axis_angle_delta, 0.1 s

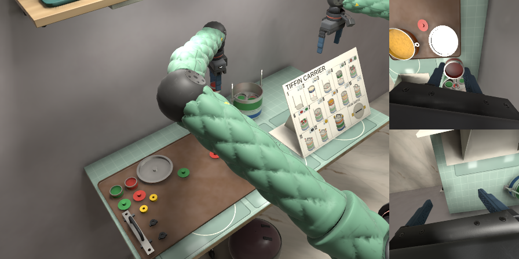R 732 -520 240, 0 0 -100, 1 100 0, 110. L 872 9 228, 0 0 -100, 94 -34 0, 45. Base. Camera 66 690 946, 61 -42 -67, -62 -78 -8

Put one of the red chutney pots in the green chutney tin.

right position: 0.0 0.0 0.0
left position: -0.3 -5.0 1.6; rotation: 0.01 -0.08 1.00 5.5; gripper: 3.6
base: 0.0 0.0 0.0
